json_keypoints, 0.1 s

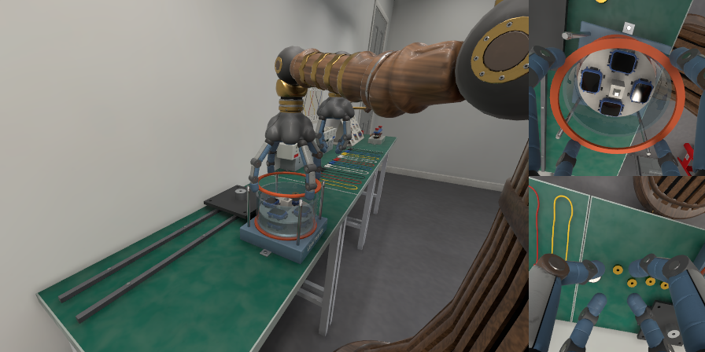R 424 -327 1003, -1 0 -100, 50 87 0, 50, tips 0 -35 179, 35 0 179, 0 35 179, -34 0 179. L 433 4 974, 0 0 -100, -50 -86 0, 175, tips 0 98 180, 97 1 180, 0 -96 180, -97 1 180. Camera 155 545 1205, 51 -79 -34, -84 -55 1
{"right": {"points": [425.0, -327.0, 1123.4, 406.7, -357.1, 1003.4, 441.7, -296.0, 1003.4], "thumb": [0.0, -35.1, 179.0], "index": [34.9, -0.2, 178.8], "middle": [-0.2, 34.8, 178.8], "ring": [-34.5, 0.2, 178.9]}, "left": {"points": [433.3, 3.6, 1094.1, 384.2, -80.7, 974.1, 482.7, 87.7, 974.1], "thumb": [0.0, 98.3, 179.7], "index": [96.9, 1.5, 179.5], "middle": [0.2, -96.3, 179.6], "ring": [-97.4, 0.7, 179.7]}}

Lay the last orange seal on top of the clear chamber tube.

{"right": {"points": [425.0, -327.1, 1123.3, 406.9, -357.0, 1003.3, 441.6, -296.4, 1003.3], "index": [35.2, -0.2, 179.2], "middle": [-0.2, 34.4, 179.1], "ring": [-34.8, 0.2, 179.1]}, "left": {"points": [433.5, 4.0, 1088.9, 388.1, -74.0, 969.0, 479.1, 81.8, 968.9], "thumb": [0.0, 90.1, 181.1], "index": [81.9, 1.8, 181.5], "middle": [0.2, -82.1, 181.7], "ring": [-82.4, 0.4, 181.9]}}
